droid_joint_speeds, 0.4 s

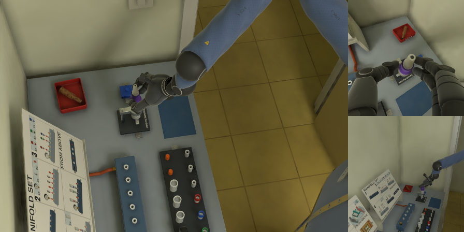R joints 107 31 -114 114 -64 -31 -107, 850 -97 988, 63 0 -78, 10 -99 8, 34, tips 0 -28 176, 15 28 178, -15 29 178. Torso joints 688. Base. Camera 364 720 2558, 19 -45 -87, -88 -47 5

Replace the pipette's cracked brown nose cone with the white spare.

[0.20, 0.06, 0.04, 0.32, -0.16, 0.00, 0.29, 0.54, 0.000, -0.027, 0.001, 0.000, 0.026, -0.001, 0.000, 0.022, 0.000, -0.001, 0.000, 0.000, 0.000]
